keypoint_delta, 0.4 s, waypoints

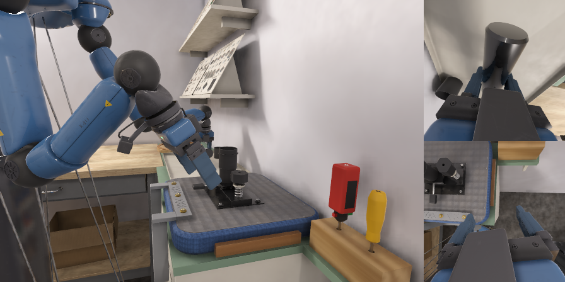R -21 149 468, 47 85 24, 46 0 -89, 94. L -42 288 1277, -2 98 18, -95 4 -32, 49. Base. Camera 368, 0 17 98, 100 -1 0

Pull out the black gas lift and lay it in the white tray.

R499500500 L525529550492487539475492526 B500500500
